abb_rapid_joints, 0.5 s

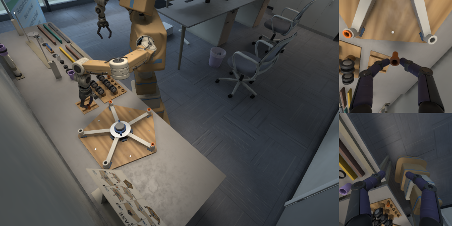R joints 133 57 -128 129 -75 16 -29, 302 -362 189, 0 0 -100, -100 -9 0, 46, tips 0 -31 146, 0 31 147. L joints 111 56 -115 89 -74 11 -2, 434 423 157, 12 -7 -99, 57 82 1, 20, tips 0 17 146, 0 -20 147. Torso joints 503. Base. Camera 194 1295 1067, -22 -61 -76, -97 24 9
T_ROB_R: MoveAbsJ [133.3,57.4,-128.4,128.8,-75.4,15.7,-28.9], vmax, fine, tool0;
T_ROB_R: g_MoveTo 45.7;
T_ROB_R: Set_thumb [0.0,-31.3,146.3];
T_ROB_R: Set_index [0.0,31.1,146.9];
T_ROB_L: MoveAbsJ [111.4,56.0,-114.9,88.7,-74.0,11.3,-2.4], vmax, fine, tool0;
T_ROB_L: g_MoveTo 19.8;
T_ROB_L: Set_thumb [0.0,16.8,146.0];
T_ROB_L: Set_index [0.0,-19.6,146.6];
Set_torso [503.0];
Set_base [0.0,0.0,0.0];

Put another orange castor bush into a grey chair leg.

T_ROB_R: MoveAbsJ [133.2,57.4,-128.4,128.9,-75.3,15.6,-28.9], vmax, fine, tool0;
T_ROB_R: g_MoveTo 45.6;
T_ROB_R: Set_thumb [0.0,-31.4,146.2];
T_ROB_R: Set_index [0.0,30.9,146.9];
T_ROB_L: MoveAbsJ [102.8,49.8,-119.5,52.4,-66.0,18.7,-2.0], vmax, fine, tool0;
T_ROB_L: g_MoveTo 4.5;
T_ROB_L: Set_thumb [0.0,12.2,144.4];
T_ROB_L: Set_index [0.0,-12.7,144.7];
Set_base [0.2,-0.1,0.0];
